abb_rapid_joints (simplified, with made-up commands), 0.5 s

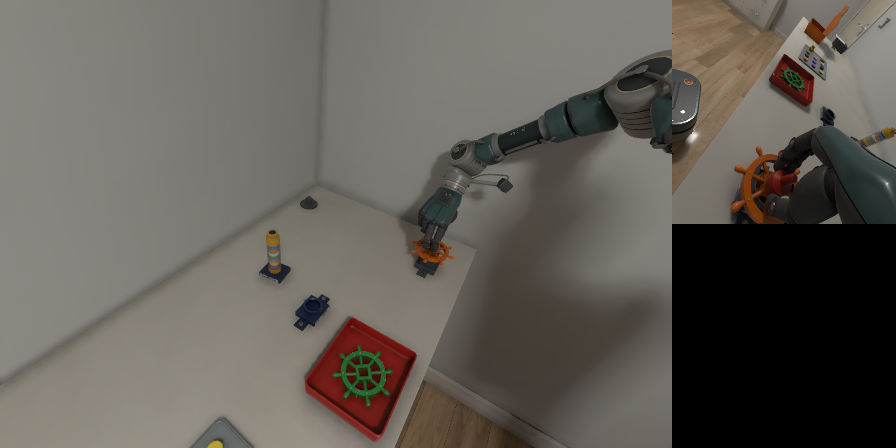R joints 29 104 -81 72 -12 63 56, 242 -597 83, 0 0 -100, 58 81 0, 26, tips 16 25 124, 24 66 125, 6 67 125, -10 43 56, -22 42 51. Torso joints 703. Base. Camera 493 10 567, 1 -80 -60, -100 -6 7
MoveAbsJ [28.8,104.5,-81.2,72.0,-12.2,63.2,56.2], v10, fine, tool0;
g_MoveTo 26.3;
Set_thumb [15.6,25.3,124.4];
Set_index [24.1,65.9,125.2];
Set_middle [6.4,67.2,125.1];
Set_ring [-10.5,42.6,55.8];
Set_little [-22.0,41.6,50.7];
Set_torso [703.5];
Set_base [0.0,0.0,0.0];

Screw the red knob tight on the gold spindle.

MoveAbsJ [30.9,91.6,-62.4,62.5,-55.7,95.8,26.2], v200, fine, tool0;
g_MoveTo 45.8;
Set_thumb [15.5,16.4,124.3];
Set_index [24.1,76.1,125.2];
Set_middle [6.5,76.3,125.2];
Set_ring [-10.5,40.5,63.3];
Set_little [-21.1,40.0,57.1];
Set_base [-0.1,0.0,0.0];
